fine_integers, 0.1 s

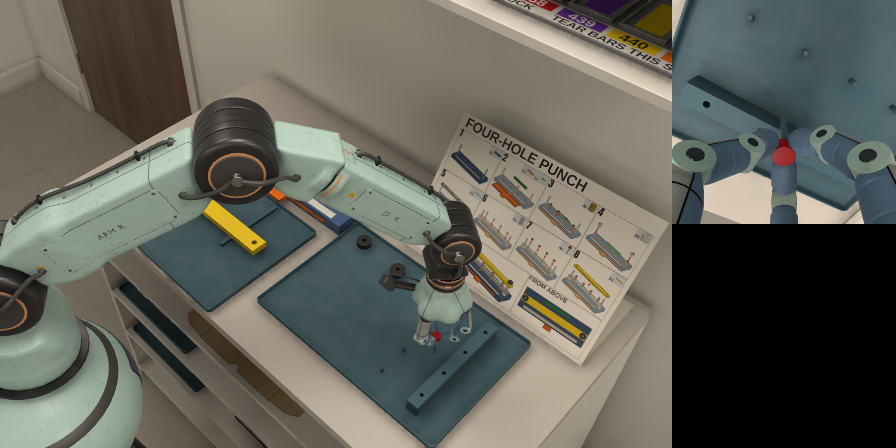R 491 -380 104, 0 -1 -100, 100 1 0, 10, tips 0 -13 146, 11 6 146, -12 7 146. Base. Camera -129 -757 1125, 49 48 -73, 70 -71 0
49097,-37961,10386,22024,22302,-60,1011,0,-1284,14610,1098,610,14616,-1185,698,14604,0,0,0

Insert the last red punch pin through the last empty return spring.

50496,-33134,10776,22107,22231,-54,0,0,-63,13963,-408,-208,13673,309,-141,13729,1,2,-1
